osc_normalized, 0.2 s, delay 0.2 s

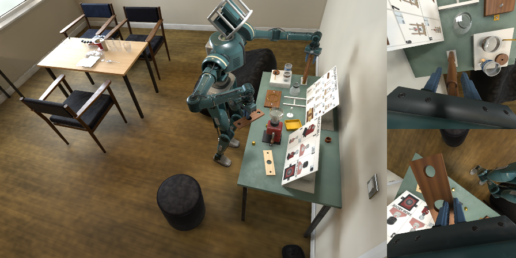R 329 -363 1091, 1 -1 -100, -88 48 -1, 11. L 523 476 975, 0 1 -100, -98 17 0, 46. Base. Camera 684 -1340 2224, -41 51 -76, 86 50 -13

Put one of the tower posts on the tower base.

[0.000, 0.000, 0.000, 0.000, 0.000, 0.000, 1.00, 0.000, 0.000, 0.000, 0.000, 0.000, 0.000, 0.92, 0.000, 0.000, 0.000]
